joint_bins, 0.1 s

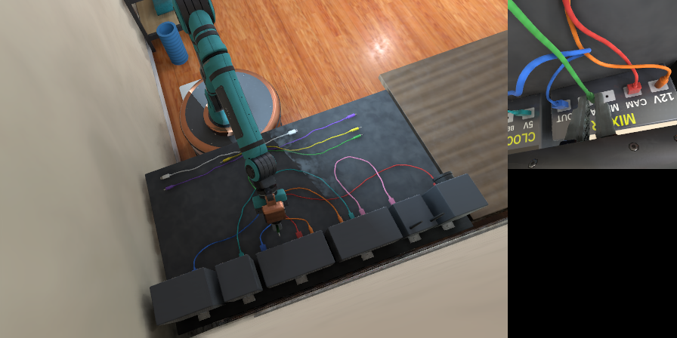R joints -25 5 113 -27 14 31, 775 300 62, 73 22 -65, -29 96 -1, 9. Camera 1003 342 1133, -38 -11 -92, -3 99 -11

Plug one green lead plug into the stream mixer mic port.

128 129 128 134 127 121 0
